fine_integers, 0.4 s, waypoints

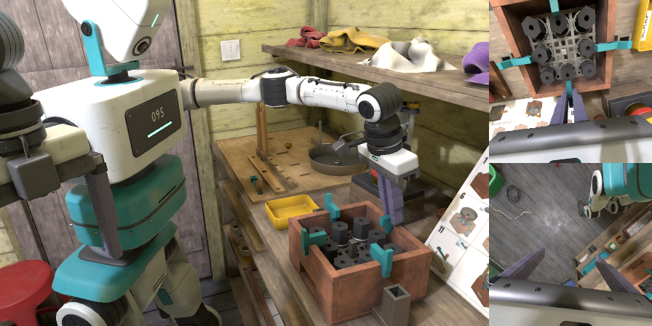R 240 -400 1137, 0 0 -100, 34 94 0, 128. L 636 69 981, 19 12 -98, -54 84 0, 11. Base. Camera 557 -632 1403, -30 87 -40, 95 30 -7
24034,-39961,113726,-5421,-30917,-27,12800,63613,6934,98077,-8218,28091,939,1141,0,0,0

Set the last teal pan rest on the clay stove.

24020,-39964,113729,-5421,-30917,-27,12800,63622,6935,97709,-8223,28092,927,2641,-1,0,3
